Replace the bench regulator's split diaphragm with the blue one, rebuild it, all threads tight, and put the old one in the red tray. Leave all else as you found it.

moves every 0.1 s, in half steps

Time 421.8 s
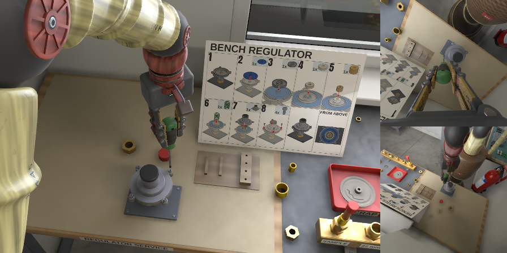C552 R490674378500600500418500443030e467538300

R499502502499374498500
R498502501502374499500
R498498501500374500500e504498513
R498496501500384500500
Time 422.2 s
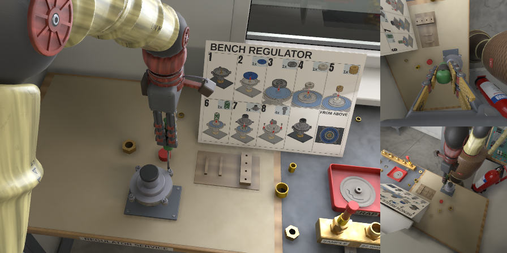C552 R489675379500600501492501400031e467538301

R498498501499424498500
hold
R501496496500494500500
hold
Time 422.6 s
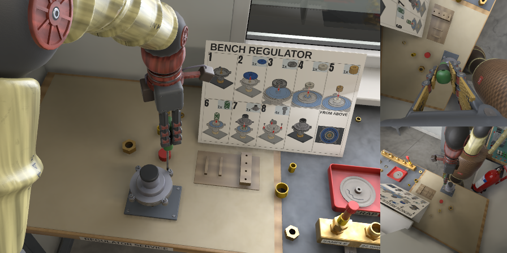C552 R489675379500600501526500403030e467537302

R501496498
R501496498498508499500
R501498498498550499500
R503498495498594501500
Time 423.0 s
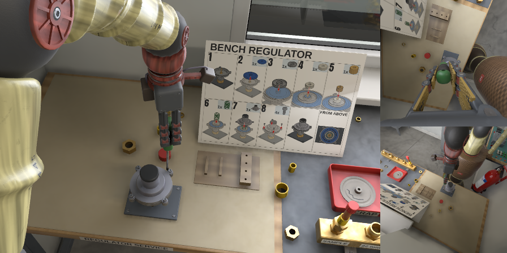C552 R489675379500600500513500401031e467537302

R505498494500620500500
R505498494500624500500
R503498495499626498500
R500498494500626500500
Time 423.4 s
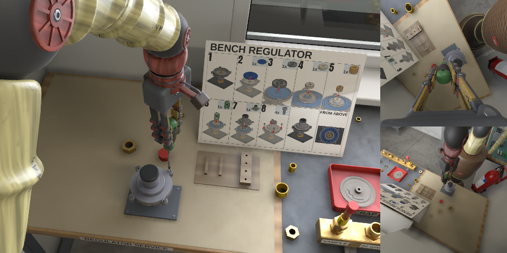C552 R490675378500600500433500426031e467537302

R500498494500626500500
R500498494500626500500
R498498494500626500500
R496498495501626502500
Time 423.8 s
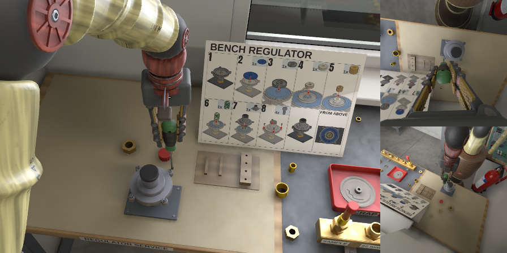C552 R490675377501600500400501505031e467537301

R496496495501626502500
R496496495501624502500
R495496497501624502500
R496498499501626502500
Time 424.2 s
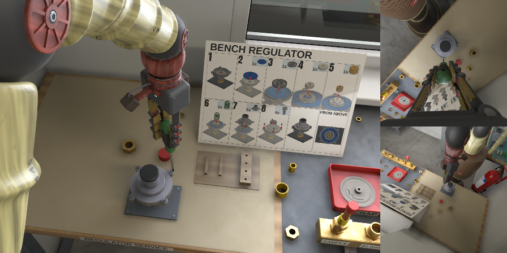C552 R489675377500600500441500581031e467537301

R496496499500626500500
R498496499500626500500
R498496501500626500500
R498498501501626502500
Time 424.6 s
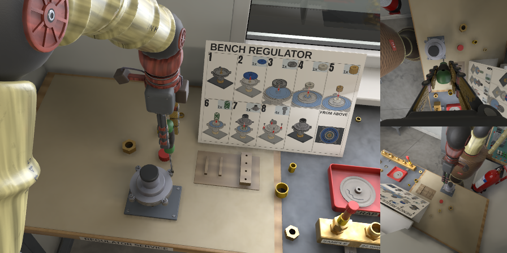C552 R488675377500600500526500597031e467537301

R499498502501626502500
R501496502500626500500
R501496504502626499500
R501496502502618499500
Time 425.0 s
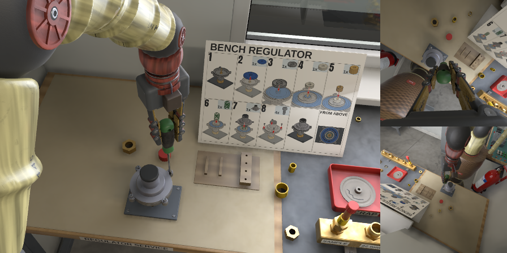C552 R488675378500600500591500541031e467537302

R500496500502576501500
R500496500502530501500
hold
hold
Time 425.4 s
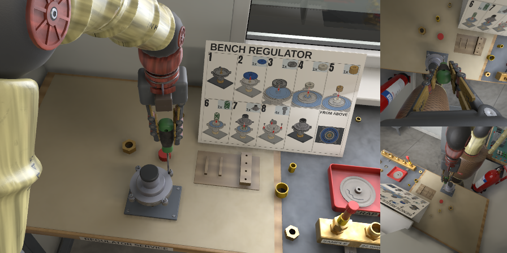C552 R488675378500600500600500508030e467537302

R500494500
R499490498502492501500
R501490496502452499500
R500492494502406499500
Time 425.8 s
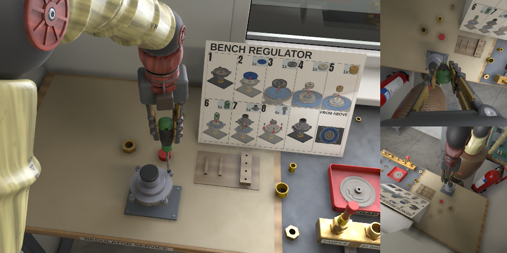C552 R488674379500600500598500521031e467537301

R500496494499380498500
R500498494499376498500
R503498495499374498500
R502496493500374500500
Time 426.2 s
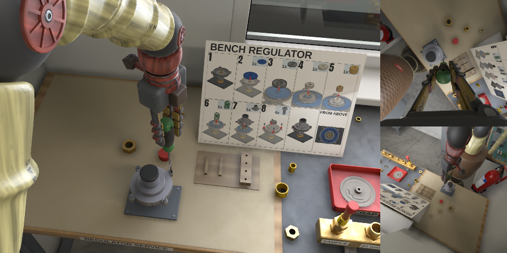C552 R488674378500600500548499588031e466537300

R504496493500374500500
R505496494499376498500
R505498494499376498500
R503496497499374498500
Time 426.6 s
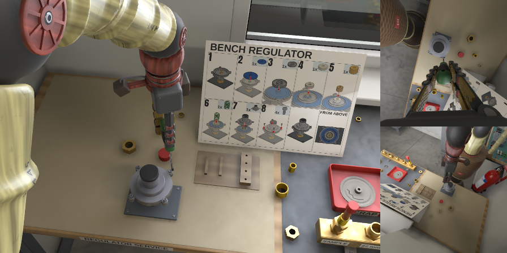C552 R489674377500600500462500593030e467537300

R504498499500374500500
R504496499500374500500
R504496499500374500500
R504496501499374498500
